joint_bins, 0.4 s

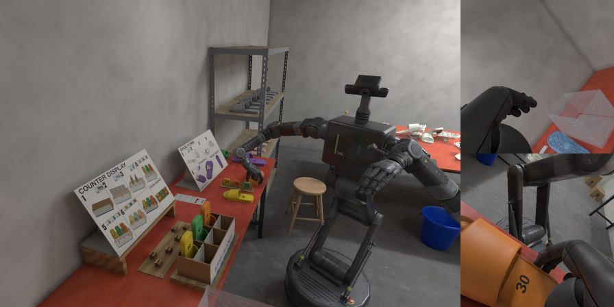R joints -26 72 9 85 103 -95 -130, 195 -515 19, -3 -2 -100, -48 88 0, 65, tips 15 6 124, 23 87 125, 6 86 125, -10 40 66, -21 39 59. L joints 61 54 -29 122 41 -76 40, 530 254 427, 57 -6 -82, -81 9 -57, 96, tips 15 12 123, 21 -106 124, 4 -106 125, -13 -107 122, -28 -104 102. Torso joints 321. Base. Camera 1338 489 867, -62 -67 -40, -74 67 2

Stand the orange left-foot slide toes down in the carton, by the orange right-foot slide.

124 129 134 131 130 127 130 42 129 145 124 127 117 126 128 117 126 128 128 125 129 128 126 128 128 128 128 128 128 128 255 128 128 128 128 128 128 128 128 128 128 128 128 128 128 128 128 128 128 128
